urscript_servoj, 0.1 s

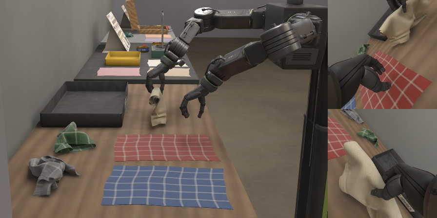R joints 89 29 -109 96 49 -53 72, 583 -55 122, 2 0 -100, 97 24 2, 21, tips 20 17 106, 17 52 107, 1 49 107, -11 46 102, -23 40 92. L joints 94 63 -122 128 34 -49 74, 450 201 101, 0 0 -100, -96 27 0, 30, tips 13 -18 105, 17 -61 105, 3 -60 105, -11 -61 102, -23 -62 91. Torso joints 807. Base. Camera 617 1782 570, -4 -96 -27, -100 3 1
servoj([1.5579, 0.5042, -1.8956, 1.6694, 0.8523, -0.9284, 1.2603]) # right
rq_move(188) # right
set_thumb([0.020, 0.017, 0.106]) # right
set_index([0.017, 0.052, 0.107]) # right
set_middle([0.001, 0.049, 0.107]) # right
set_ring([-0.011, 0.046, 0.102]) # right
set_little([-0.023, 0.040, 0.092]) # right
servoj([1.6338, 1.1029, -2.1247, 2.2365, 0.5882, -0.8633, 1.2938]) # left
rq_move(161) # left
set_thumb([0.013, -0.018, 0.105]) # left
set_index([0.017, -0.061, 0.105]) # left
set_middle([0.003, -0.060, 0.105]) # left
set_ring([-0.011, -0.061, 0.102]) # left
set_little([-0.023, -0.062, 0.091]) # left
set_torso([0.807])
set_base([0.000, 0.000, 0.0000])

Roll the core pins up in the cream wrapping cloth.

servoj([1.5242, 0.5276, -1.9087, 1.7450, 0.7697, -0.9542, 1.3356]) # right
rq_move(235) # right
set_thumb([0.017, 0.058, 0.090]) # right
set_index([0.016, 0.028, 0.097]) # right
set_middle([0.004, 0.036, 0.101]) # right
set_ring([-0.010, 0.044, 0.101]) # right
servoj([1.6334, 1.1037, -2.1248, 2.2378, 0.5866, -0.8640, 1.2946]) # left
rq_move(162) # left
set_thumb([0.013, -0.018, 0.104]) # left
set_little([-0.023, -0.061, 0.091]) # left
